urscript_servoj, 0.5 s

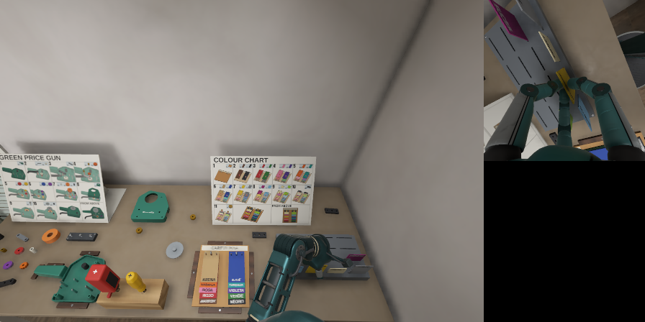R joints 82 10 99 -36 -64 -147, 45 -454 93, -23 -19 -95, 40 87 -28, 9, tips 0 -11 153, 13 7 152, -10 6 153. Torso joints 801. Base. Head -55 43. Camera 78 -68 841, 42 -60 -68, -82 -58 0
servoj([1.4386, 0.1660, 1.7269, -0.6211, -1.1153, -2.5658])
rq_move(240)
set_thumb([0.000, -0.011, 0.153])
set_index([0.013, 0.007, 0.152])
set_middle([-0.010, 0.006, 0.153])
set_torso([0.801])
set_base([0.000, 0.000, 0.0000])
set_head([-0.9546, 0.7496])

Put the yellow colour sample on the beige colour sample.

servoj([1.4398, 0.1651, 1.7311, -0.6193, -1.1168, -2.5683])
rq_move(255)
set_thumb([0.000, 0.011, 0.141])
set_index([-0.011, -0.007, 0.136])
set_middle([0.015, -0.009, 0.135])
set_base([0.000, 0.000, 0.0003])
set_head([-0.9527, 0.7501])
